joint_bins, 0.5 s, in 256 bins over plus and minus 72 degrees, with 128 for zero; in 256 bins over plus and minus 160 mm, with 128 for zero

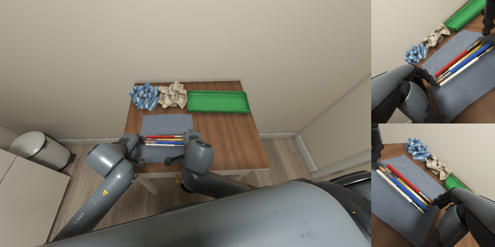R joints -6 31 -57 132 -23 -89 67, 364 -86 862, 0 -1 -100, 99 -15 0, 96, tips 17 -12 122, 29 102 125, 6 107 125, -18 107 121. L joints -10 36 -40 134 -3 -71 38, 403 124 859, 0 1 -100, -97 23 0, 44, tips 16 -10 122, 27 -89 125, 6 -52 105, -13 -41 91. Torso joints 695. Base. Head -13 56. Camera 119 -16 1438, 54 -12 -83, -22 -98 0

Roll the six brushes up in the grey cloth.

128 128 128 128 128 128 128 255 128 128 128 128 128 128 128 128 128 128 128 128 128 128 128 128 128 128 128 255 128 136 127 128 124 127 128 103 131 125 91 135 128 128 128 128 128 128
